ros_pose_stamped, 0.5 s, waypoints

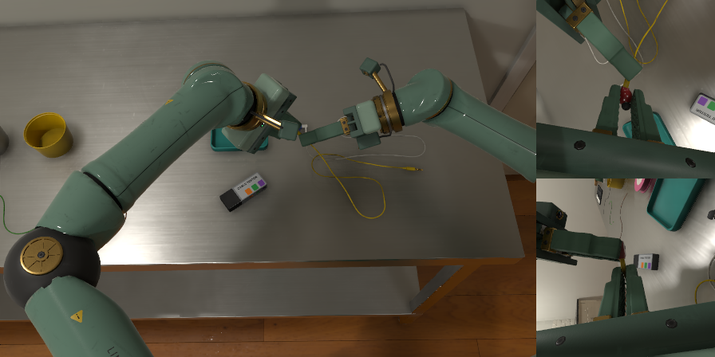R 598 114 101, -6 95 -30, 47 -24 -85, 4. L 615 144 113, 22 -50 -84, -52 67 -53, 14. Camera 178 182 811, 44 1 -90, -9 -99 -5
right_pose: {position: {x: 0.5976, y: 0.1143, z: 0.1007}, orientation: {x: -0.777, y: -0.214, z: -0.118, w: 0.579}}
right_gripper: {position: 0.0041}
left_pose: {position: {x: 0.6149, y: 0.1438, z: 0.1134}, orientation: {x: -0.294, y: 0.913, z: -0.281, w: 0.028}}
left_gripper: {position: 0.0143}

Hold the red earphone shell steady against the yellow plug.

right_pose: {position: {x: 0.5960, y: 0.1071, z: 0.1018}, orientation: {x: -0.778, y: -0.215, z: -0.117, w: 0.579}}
right_gripper: {position: 0.0261}
left_pose: {position: {x: 0.6157, y: 0.1449, z: 0.1140}, orientation: {x: -0.295, y: 0.913, z: -0.281, w: 0.029}}
left_gripper: {position: 0.0002}
